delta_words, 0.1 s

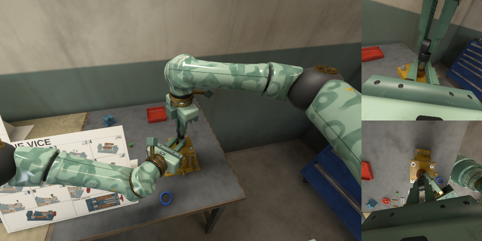R 1 387 362, -1 100 0, 53 0 -85, 14. L -3 440 357, 52 18 84, 85 0 -53, 19. Base. Head -13 44. Camera 621, 0 69 72, 100 0 0

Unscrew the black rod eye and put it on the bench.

R up 3 ccw 29 tipleft 1 close 7 L down 1 tipaway 0 close 12 B500500500
